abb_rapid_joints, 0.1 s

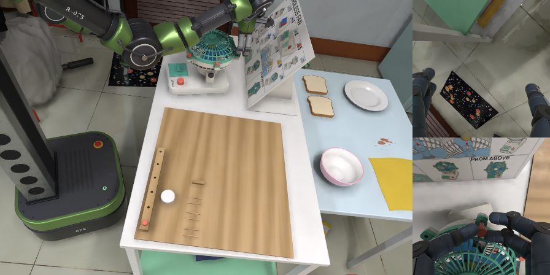R joints -3 41 74 36 -96 120, 710 -129 977, 2 -2 -100, -31 -95 1, 10, tips 0 -13 130, 12 19 136, -12 10 130. L joints 14 0 62 0 -80 1, 420 307 554, 37 11 -92, -89 -25 -39, 126, tips 0 75 145, 12 -74 147, -12 -74 147. Torso joints 611. Base. Camera 258 -885 1578, 28 55 -79, 94 -32 11
T_ROB_R: MoveAbsJ [-2.7,40.8,73.8,36.0,-95.6,120.1], vmax, fine, tool0;
T_ROB_R: g_MoveTo 9.9;
T_ROB_R: Set_thumb [0.0,-12.6,129.6];
T_ROB_R: Set_index [11.5,18.7,135.9];
T_ROB_R: Set_middle [-11.5,10.1,130.4];
T_ROB_L: MoveAbsJ [14.2,0.4,62.3,0.3,-80.0,1.4], vmax, fine, tool0;
T_ROB_L: g_MoveTo 126.1;
T_ROB_L: Set_thumb [0.0,75.1,145.5];
T_ROB_L: Set_index [11.5,-74.0,146.6];
T_ROB_L: Set_middle [-11.5,-74.0,146.6];
Set_torso [611.3];
Set_base [0.0,0.0,0.0];

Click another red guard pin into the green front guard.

T_ROB_R: MoveAbsJ [-2.6,40.5,73.9,36.1,-95.4,119.9], vmax, fine, tool0;
T_ROB_R: g_MoveTo 5.8;
T_ROB_R: Set_thumb [0.0,-10.7,128.7];
T_ROB_R: Set_index [11.5,19.0,136.0];
T_ROB_R: Set_middle [-11.5,6.1,127.9];
T_ROB_L: MoveAbsJ [14.1,0.4,62.3,0.3,-80.0,1.5], vmax, fine, tool0;
T_ROB_L: Set_index [11.5,-74.1,146.5];
T_ROB_L: Set_middle [-11.5,-74.1,146.5];
Set_base [0.0,-0.1,0.0];
